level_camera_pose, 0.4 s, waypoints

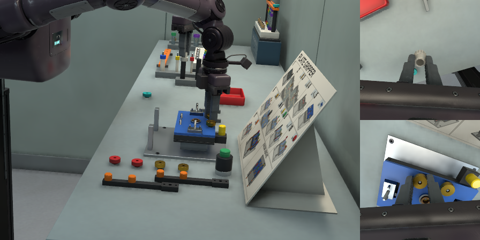R 112 443 1392, 0 100 0, 35 0 -94, 24. L 36 342 1729, 0 100 0, -48 0 -88, 17. Base. Camera 525, 2 32 95, 100 -6 0
R528611598500600500535500406024 L509586682500600500452500412017 B500500500

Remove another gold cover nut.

R528611598500600500563500422000 L509586682500600500452500412000
